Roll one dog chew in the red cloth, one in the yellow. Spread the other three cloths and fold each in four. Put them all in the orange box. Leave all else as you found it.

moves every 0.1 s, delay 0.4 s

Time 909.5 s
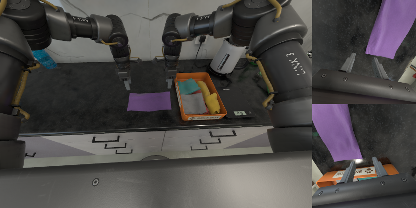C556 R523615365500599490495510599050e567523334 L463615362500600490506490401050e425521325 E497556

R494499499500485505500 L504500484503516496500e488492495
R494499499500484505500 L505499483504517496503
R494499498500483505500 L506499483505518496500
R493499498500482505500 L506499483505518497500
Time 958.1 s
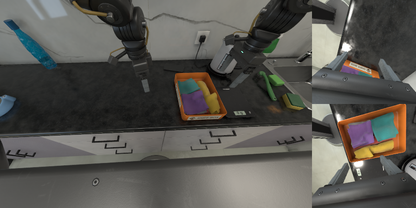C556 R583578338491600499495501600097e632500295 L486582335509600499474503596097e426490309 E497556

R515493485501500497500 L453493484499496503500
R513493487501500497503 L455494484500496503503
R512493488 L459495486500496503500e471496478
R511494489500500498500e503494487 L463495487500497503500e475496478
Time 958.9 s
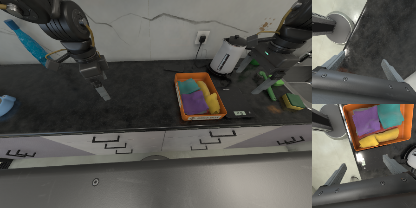C556 R594572327498600500495500600108e638498283 L450577323502600500463500593108e398485292 E497556

hold
hold
hold
hold
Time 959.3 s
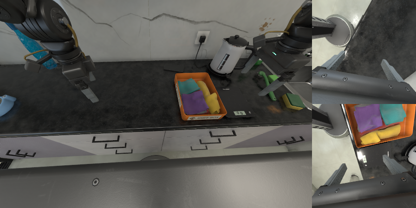C556 R596571325500600500495500600108e639497281 L444576320500600500461500592108e393485288 E497556

hold
hold
hold
hold
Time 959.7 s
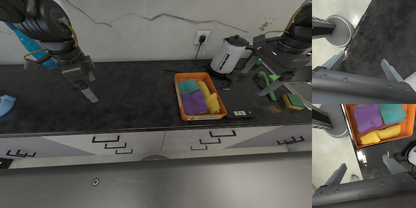C556 R596571325500600500495500600108e639497281 L444576320500600500461500592108e393485288 E497556

hold
hold
hold
hold
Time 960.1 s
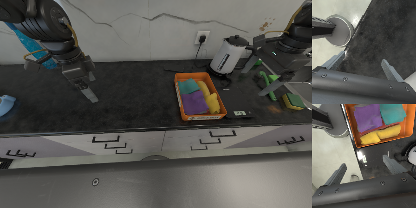C556 R596571325500600500495500600108e639497281 L444576320500600500461500592108e393485288 E497556

hold
hold
hold
hold
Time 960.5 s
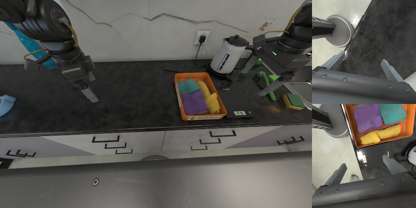C556 R596571325500600500495500600108e639497281 L444576320500600500461500592108e393485288 E497556

done
